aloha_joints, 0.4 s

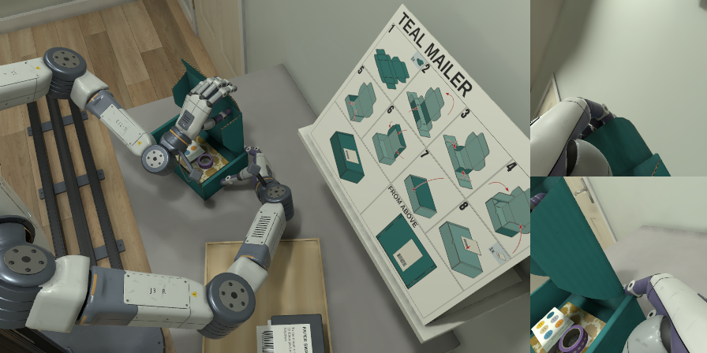R joints 51 34 -73 64 138 -39 -19, 601 -63 54, -33 80 -50, 93 38 0, 96, tips 15 -12 123, 24 107 124, 7 106 125, -10 40 67, -21 39 60. L joints 66 15 -103 92 -49 -93 107, 636 -14 244, 97 4 -23, -23 -1 -97, 55, tips 15 -13 124, 21 -84 125, 4 -82 125, -13 -83 122, -28 -89 108. Torso joints 747. Base. Camera 170 -659 1096, 37 41 -83, 74 -67 0
[1.147, 0.254, -1.791, 1.605, -0.856, -1.629, 1.865, 0.57, 0.015, -0.013, 0.124, 0.021, -0.084, 0.125, 0.004, -0.082, 0.125, -0.013, -0.083, 0.122, -0.028, -0.089, 0.108, 0.893, 0.593, -1.268, 1.124, 2.414, -0.676, -0.340, 1.00, 0.015, -0.012, 0.123, 0.024, 0.107, 0.124, 0.007, 0.106, 0.125, -0.010, 0.040, 0.067, -0.021, 0.039, 0.060, 0.747, 0.000, 0.000, 0.000]

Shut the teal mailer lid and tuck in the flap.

[1.112, 0.232, -1.857, 1.562, -0.956, -1.702, 1.915, 0.57, 0.015, -0.011, 0.124, 0.021, -0.080, 0.125, 0.004, -0.081, 0.125, -0.013, -0.082, 0.122, -0.028, -0.081, 0.110, 0.894, 0.587, -1.268, 1.113, 2.414, -0.682, -0.342, 1.00, 0.015, -0.012, 0.123, 0.024, 0.106, 0.124, 0.007, 0.107, 0.125, -0.011, 0.040, 0.067, -0.021, 0.039, 0.060, 0.746, 0.000, 0.000, 0.000]
